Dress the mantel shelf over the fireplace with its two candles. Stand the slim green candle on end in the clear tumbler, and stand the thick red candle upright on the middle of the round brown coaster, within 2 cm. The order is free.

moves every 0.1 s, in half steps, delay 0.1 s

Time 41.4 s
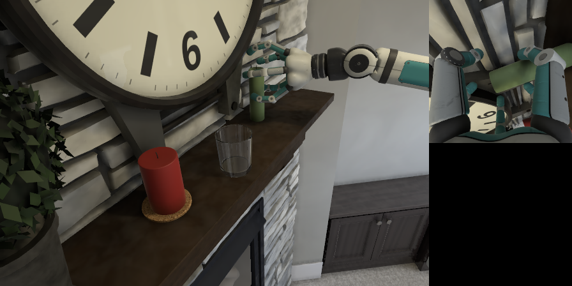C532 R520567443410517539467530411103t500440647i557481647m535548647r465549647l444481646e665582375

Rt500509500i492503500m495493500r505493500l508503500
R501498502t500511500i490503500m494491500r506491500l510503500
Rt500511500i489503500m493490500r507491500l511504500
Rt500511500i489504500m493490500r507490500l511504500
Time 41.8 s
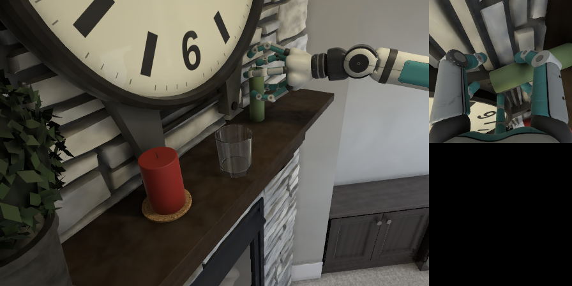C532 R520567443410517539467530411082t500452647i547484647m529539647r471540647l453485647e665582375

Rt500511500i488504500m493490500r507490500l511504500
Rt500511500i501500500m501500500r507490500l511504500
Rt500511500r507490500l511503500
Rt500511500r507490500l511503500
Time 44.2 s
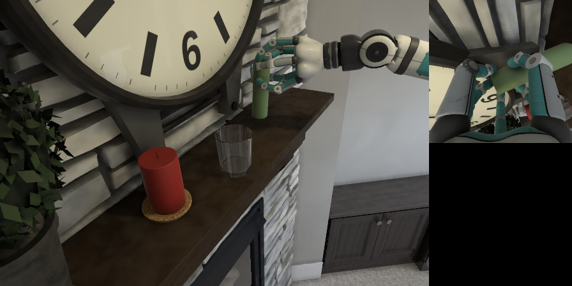C532 R522554423407518531475529408044t500474645i536484645m519533645r485521645l481494643e669582372

R482450420499486498500t499516492i489519494m501478493r506477488
R476448421499486498500
R477446423499486498500
R477448423499486498500t499516492i489520494m502477493r506476488l508502496
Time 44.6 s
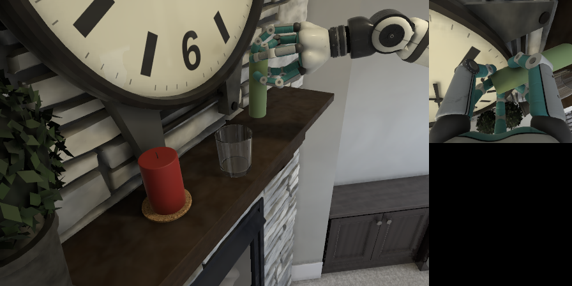C532 R516544406404520522485529406044t500474645i537484645m519533645r485521645l481494643e663582373

R474452423499486498500
R468462424499486498500
R460482430499484498500t499516492i489521493m503476493r506475487
R455502441500486500500t499516492r505475487
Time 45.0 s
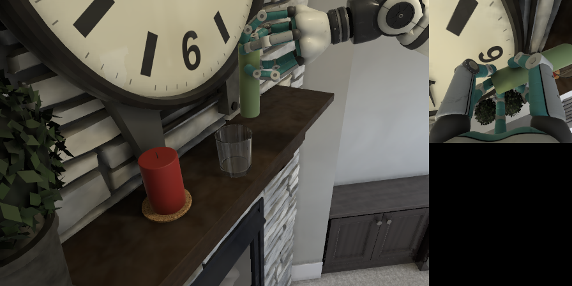C532 R508538389403522511495528404044t500474645i537484645m519533645r485521645l481494643e652584374

R460512457500488500500t499516492m504476493
R471512474500492500500t498516492
R487506489498496501500t498516492r505475487l507503497
Rt498516492
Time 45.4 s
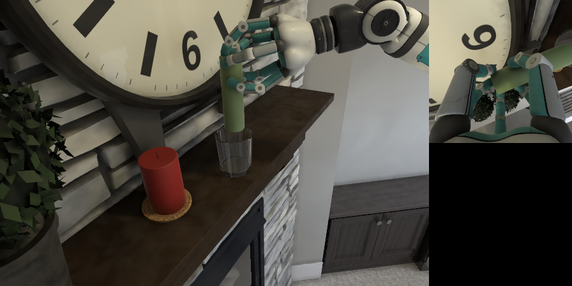C532 R502541384403522507499528404044t500474645i537484645m519533645r485520645l481494643e646585373

Rt498516492r504475487
Rt498516492
Rt498516492
Rt498516492
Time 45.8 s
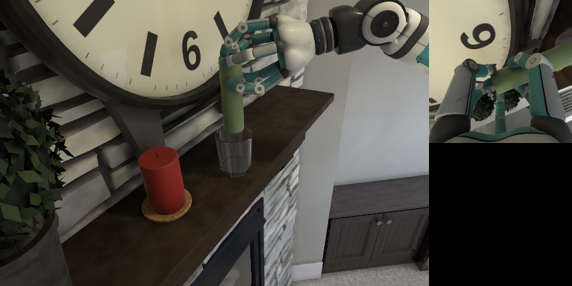C532 R502541384403521507500528404044t500474645i537484645m519533645r485520645l481494644e646585373

R505498504t498516492
Rt498516492l507503497
Rt498516492
Rt498516492
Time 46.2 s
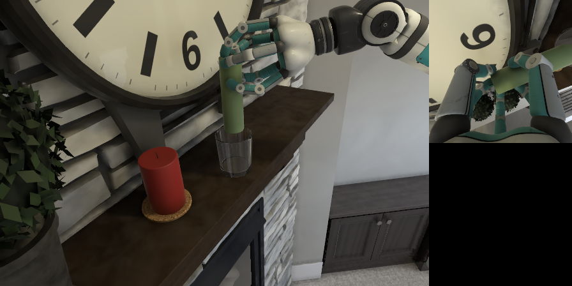C532 R502541384403521507500528404044t500474646i537484645m519533645r484520645l481494644e647585373

R502498503t498516492l506503497
Rt498516492
R505508504502500499500t498516492
R505528504t498516492
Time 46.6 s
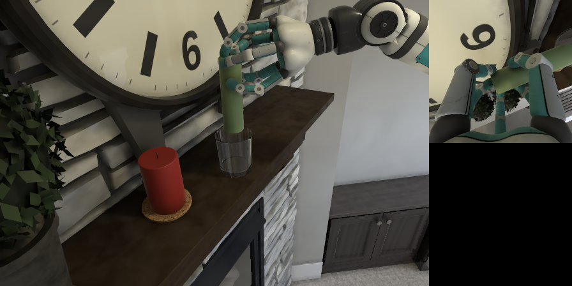C532 R502542384403522507500529404044t500474645i537484645m519533645r484520645l481494644e647585373

R505546504502500499500t498516492
R505556504t498516492
R505560504t498516492l507503497
R502560503t498516492
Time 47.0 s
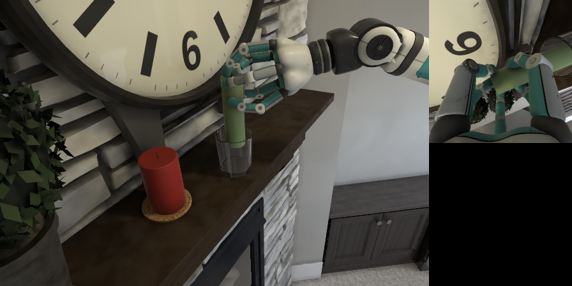C532 R502555384403522507500529404044t500474645i537484645m519533645r484520645l481494644e655583373

R502552503t498516492
R504536502t498516492
R506524501t498516492
R506518501t498516492
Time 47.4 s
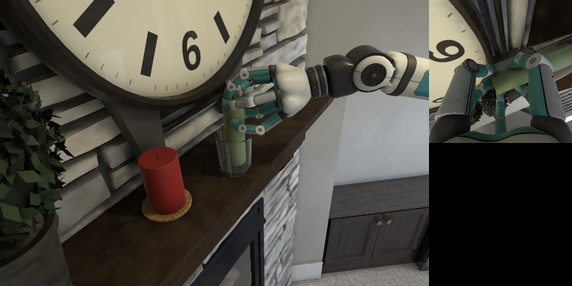C532 R502563384403522507500529404044t500474645i537484645m519533645r484520645l481494644e659582373

R504512502t499509496i493509497m500488497r505488494l503501498
R502504503t500500501i500500501m500500501r501500500l501500500
R502502503t500499500i501500500m501500500r499500500l499500500
R502498503m502500500r499500500
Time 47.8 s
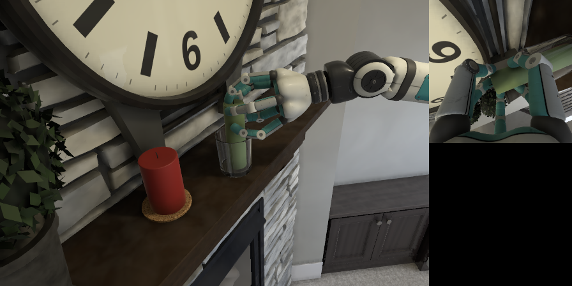C532 R502564384403522507500529404047t500472646i537483646m518534646r484522646l479493645e660582373

R501496504t500499499i502501499m502500499l500500499
R501494504i502501500m502500500r499500500l499500500
R502490503t500495499i506500500m505503500r497503499l495498500
R504490502t500487500i512500501m510507501r492511500l486495502
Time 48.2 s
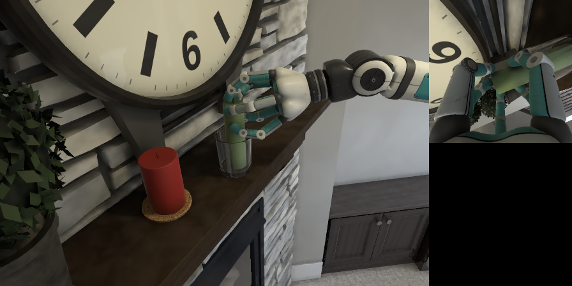C532 R502563384403522507500529404050t500470645i540483645m520536645r483523646l478493644e659582373

R504490502t500485501i516499501m514510501r491513500l481494502
R504492502t500486501i514498501m514512501r491513501l480494502
R504492502t500488501i511498501r492511501l483495501
R504492502i506499500m504505500r495508500l489496500
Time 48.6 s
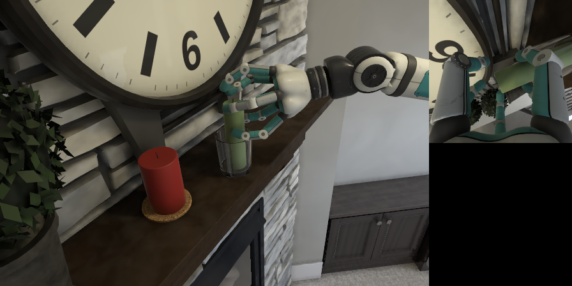C532 R502562384403522507500529404086t500453646i556481647m535548647r473537646l457486646e659582373

R502492503t500495500i502500500m500501500r497505500l493498500
R502494503m498499500l497499500
Ri498501500m498498500
R504498502i497501500m498497500
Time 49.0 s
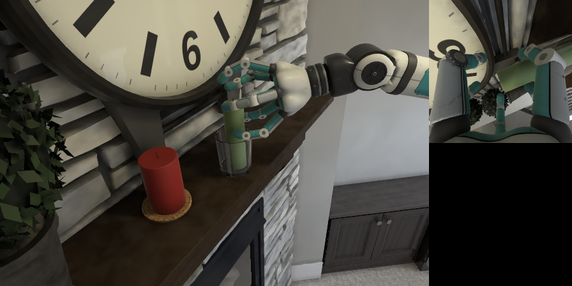C532 R502561385403522507500529404093t500448647i558481647m535548646r470542646l451484646e658582373

Ri497501500m498497500
Ri497501500m498497500
Ri497501500m498497500
Ri497501500
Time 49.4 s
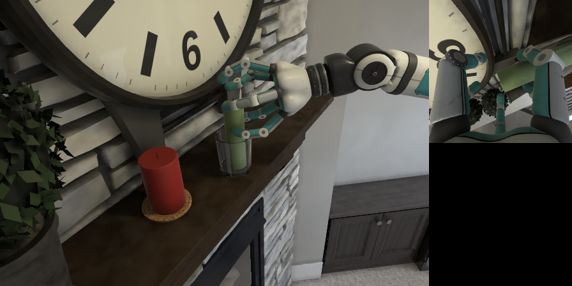C532 R502561384403522507500529404090t500448646i554483647m532545646r470542646l451484646e658582373

Ri497501500m498497500
R504496502i497501500
Ri497501500
R504498502
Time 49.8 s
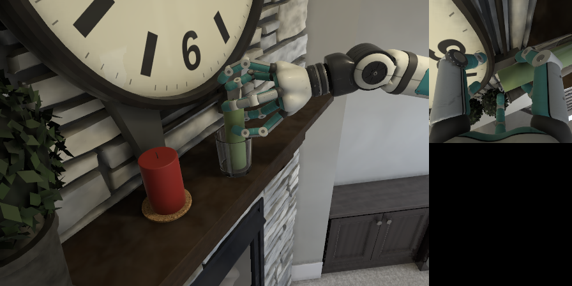C532 R502561384403522507500529404088t500448646i551484647m531543647r470542646l451484646e658582373

hold
hold
R520494498
R541492493
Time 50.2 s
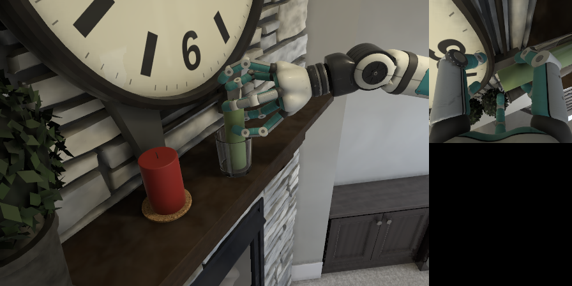C532 R504560384403522507500529404088t500448646i550484647m531542647r470542646l451484646e660582372

R559486490
R567484487
R570476482
R573464478
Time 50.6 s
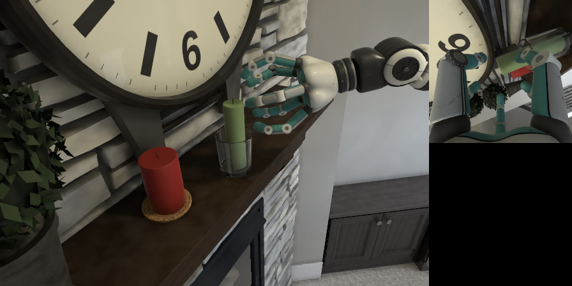C532 R519556380403522507500529404088t500448646i550484647m531542647r470542646l451484646e672582372

R568450471
R558444471
R543450477
R527464486
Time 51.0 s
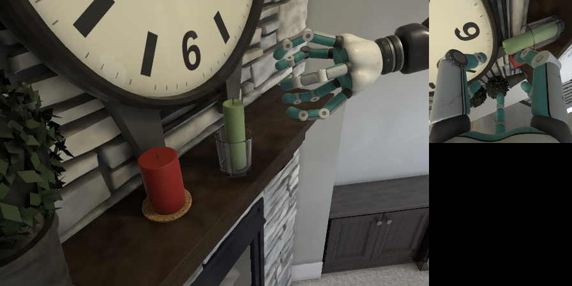C532 R529547374403522507500529404088t500448646i550484647m531542647r470542646l451484646e679582372

R513480494
hold
hold
hold
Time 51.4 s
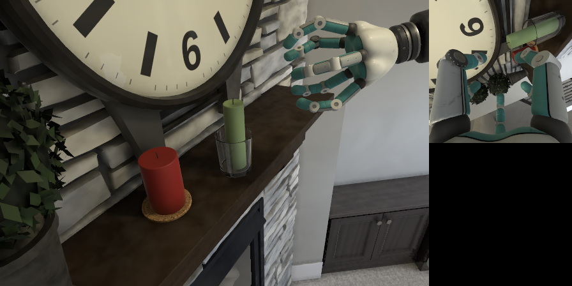C532 R531544373403522507500529404088t500448646i550484647m531542647r470542646l451484646e679582372

R502500503
hold
hold
hold
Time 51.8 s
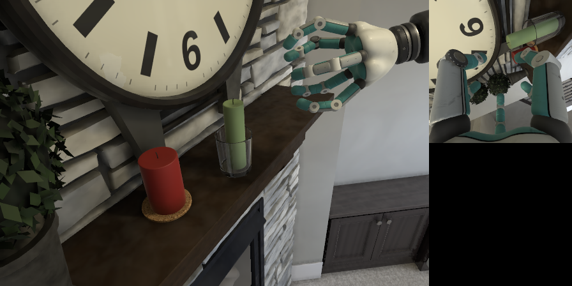C532 R531544373403522507500529404088t500448646i550484647m531542647r470542646l451484646e679582372

hold
hold
hold
hold
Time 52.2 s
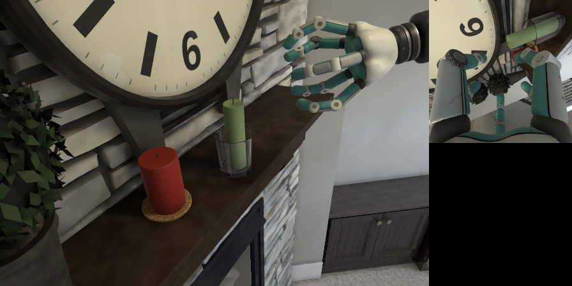C532 R531544373403522507500529404088t500448646i550484647m531542647r470542646l451484646e679582372

hold
hold
hold
hold
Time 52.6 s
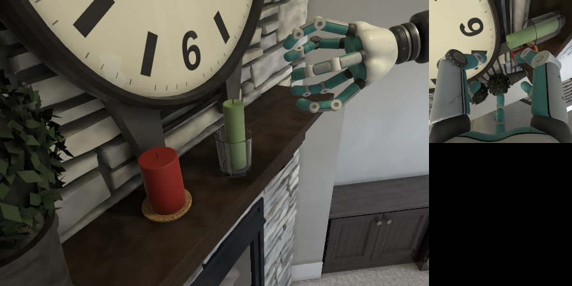C532 R531544373403522507500529404088t500448646i550484647m531542647r470542646l451484646e679582372

hold
hold
hold
hold
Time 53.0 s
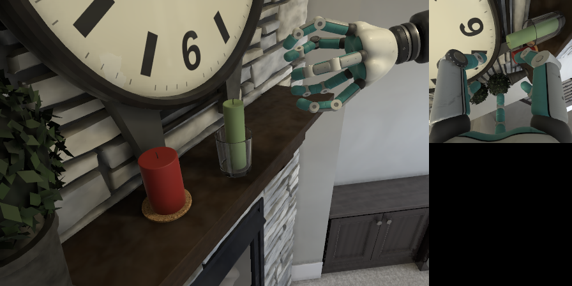C532 R531544373403522507500529404088t500448646i550484647m531542647r470542646l451484646e679582372

done
